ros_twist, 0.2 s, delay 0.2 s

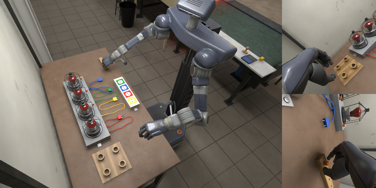R 431 -483 34, 18 -54 -82, 95 31 0, 12, tips 14 27 124, 15 66 125, 6 43 74, -10 40 66, -21 39 60. L 516 351 278, 32 -10 -94, -90 27 -34, 25, tips 15 -27 125, 24 -66 125, 6 -67 125, -10 -40 66, -21 -39 59. Base. Camera 778 667 1117, -34 -52 -78, -87 48 6

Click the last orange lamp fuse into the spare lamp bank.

right_twist: {linear: {x: 0.000, y: 0.000, z: 0.000}, angular: {x: 0.00, y: 0.00, z: 0.00}}
right_gripper: {position: 0.002}
right_thumb: {thumb_x: -0.002, thumb_y: 0.016, thumb_z: 0.000}
right_index: {index_x: 0.001, index_y: -0.016, index_z: 0.001}
right_middle: {middle_x: 0.000, middle_y: 0.000, middle_z: 0.000}
right_ring: {ring_x: 0.000, ring_y: 0.000, ring_z: 0.000}
right_little: {little_x: 0.000, little_y: 0.000, little_z: 0.000}
left_twist: {linear: {x: 0.000, y: 0.000, z: 0.000}, angular: {x: 0.00, y: 0.00, z: 0.00}}
left_gripper: {position: 0.025}
left_thumb: {thumb_x: 0.000, thumb_y: 0.000, thumb_z: 0.000}
left_index: {index_x: 0.000, index_y: 0.000, index_z: 0.000}
left_middle: {middle_x: 0.000, middle_y: 0.000, middle_z: 0.000}
left_ring: {ring_x: 0.000, ring_y: 0.000, ring_z: 0.000}
left_little: {little_x: 0.000, little_y: 0.000, little_z: 0.000}
cmd_vel: {linear: {x: 0.000, y: 0.000}, angular: {z: 0.00}}
